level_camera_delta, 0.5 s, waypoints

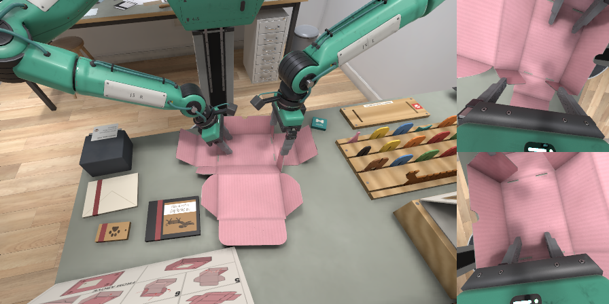R -9 563 449, 46 89 -1, -1 0 -100, 50. L 142 491 421, -4 100 -3, -13 3 99, 110. Base. Camera 579, -1 80 59, 100 2 0

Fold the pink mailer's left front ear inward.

R500513501499500501501 L498508505496503500474 B500500500
